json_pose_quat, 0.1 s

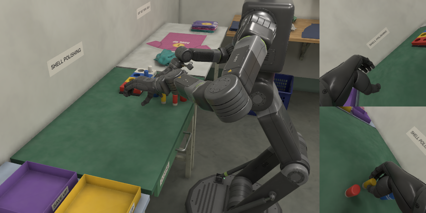R 415 -72 834, 5 4 -100, 73 68 7, 18, tips 16 29 124, 21 62 126, 4 63 126, -12 56 122, -27 58 109. L 424 256 982, 47 -12 -87, -84 22 -49, 51, tips 15 -14 124, 21 -80 126, 4 -79 126, -12 -80 121, -28 -82 109. Base. Camera 11 1246 1553, 27 -83 -50, -95 -30 -1
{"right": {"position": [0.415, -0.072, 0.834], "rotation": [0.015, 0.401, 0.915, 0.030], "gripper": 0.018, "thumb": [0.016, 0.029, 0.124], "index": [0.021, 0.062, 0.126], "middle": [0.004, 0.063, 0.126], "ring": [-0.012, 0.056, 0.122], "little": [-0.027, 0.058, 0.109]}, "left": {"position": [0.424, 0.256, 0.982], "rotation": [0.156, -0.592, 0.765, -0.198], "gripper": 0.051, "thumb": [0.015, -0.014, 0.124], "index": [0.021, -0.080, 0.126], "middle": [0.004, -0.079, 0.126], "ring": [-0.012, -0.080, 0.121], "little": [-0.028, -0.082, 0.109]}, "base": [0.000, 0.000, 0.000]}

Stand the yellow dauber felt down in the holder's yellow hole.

{"right": {"gripper": 0.003, "thumb": [0.016, 0.038, 0.122], "index": [0.021, 0.056, 0.124], "middle": [0.004, 0.060, 0.125], "ring": [-0.012, 0.055, 0.122]}, "left": {"thumb": [0.015, -0.013, 0.124], "middle": [0.004, -0.080, 0.126], "ring": [-0.012, -0.081, 0.121], "little": [-0.027, -0.082, 0.109]}}
